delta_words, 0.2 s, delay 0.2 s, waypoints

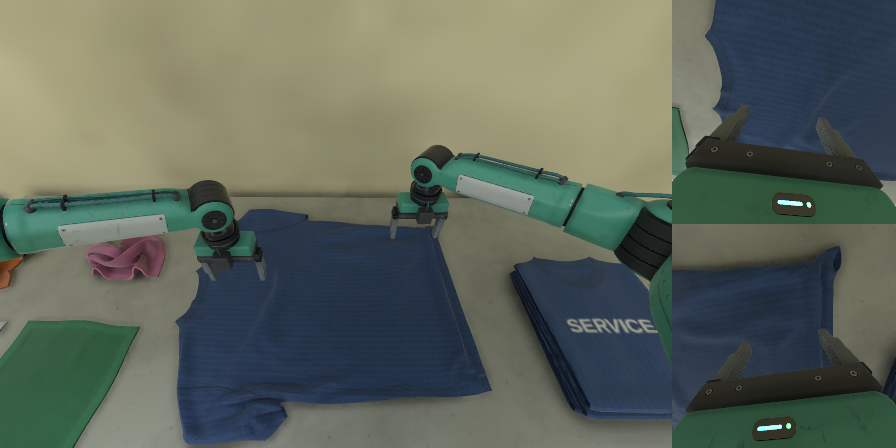R 203 577 525, 0 100 0, 100 0 2, 100. L -221 565 388, 0 100 0, 100 0 0, 100. Base. Head 0 46. Camera 1474, 0 72 69, 100 0 0

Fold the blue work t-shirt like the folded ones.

R right 12 down 2 away 40 tipaway 0 L right 8 near 26 cw 1 B500500500
